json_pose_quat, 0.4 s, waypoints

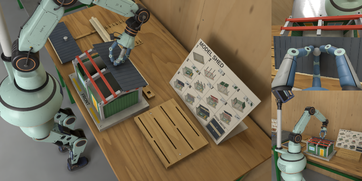R 344 -178 194, -60 -16 -78, 33 84 -43, 18, tips 0 -16 145, 15 9 145, -15 8 145. Base. Camera -35 -1023 1218, 30 51 -81, 87 -50 0
{"arm": {"position": [0.344, -0.178, 0.194], "rotation": [0.288, -0.234, -0.914, 0.162], "gripper": 0.018, "thumb": [0.000, -0.016, 0.145], "index": [0.015, 0.009, 0.145], "middle": [-0.015, 0.008, 0.145]}, "base": [0.000, 0.000, 0.000]}

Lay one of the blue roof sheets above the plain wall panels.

{"arm": {"position": [0.345, -0.179, 0.195], "gripper": 0.023, "thumb": [0.000, -0.020, 0.146], "index": [0.018, 0.010, 0.145], "middle": [-0.018, 0.010, 0.146]}}
